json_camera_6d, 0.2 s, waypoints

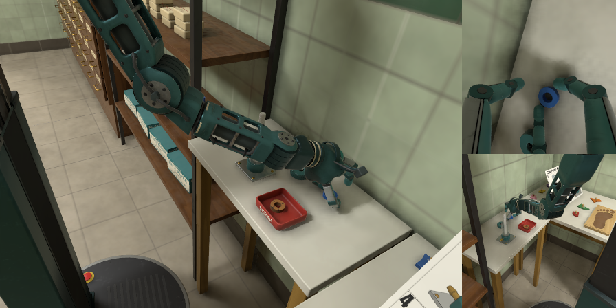R 264 89 805, 47 59 66, -82 56 8, 53, tips 0 -35 152, 30 17 152, -30 17 152. Base. Camera 558, 6 -80 -60
{"arm": {"position": [0.264, 0.089, 0.805], "rotation": [0.323, 0.578, -0.749, -0.823, 0.563, 0.080], "gripper": 0.053, "thumb": [0.000, -0.035, 0.152], "index": [0.030, 0.017, 0.152], "middle": [-0.030, 0.017, 0.152]}, "base": [0.000, 0.000, 0.000]}

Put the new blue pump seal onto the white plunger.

{"arm": {"position": [0.263, 0.091, 0.806], "rotation": [0.323, 0.579, -0.749, -0.824, 0.561, 0.078], "gripper": 0.052, "thumb": [0.000, -0.033, 0.153], "index": [0.029, 0.016, 0.153], "middle": [-0.029, 0.016, 0.153]}, "base": [0.000, 0.000, 0.000]}
